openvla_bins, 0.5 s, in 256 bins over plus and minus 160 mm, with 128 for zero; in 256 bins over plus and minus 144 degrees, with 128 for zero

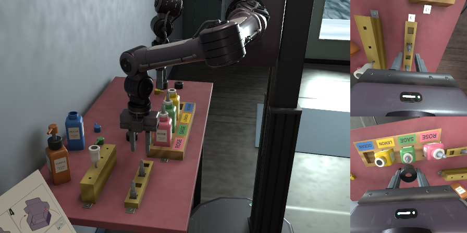R -49 -121 1441, -1 89 45, -19 44 -88, 42. L -107 96 1230, -2 89 45, 99 8 -13, 34. Base. Camera 762, 1 -89 -45

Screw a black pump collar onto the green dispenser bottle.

141 132 127 128 128 128 76 128 128 128 128 128 128 79 128 128 128
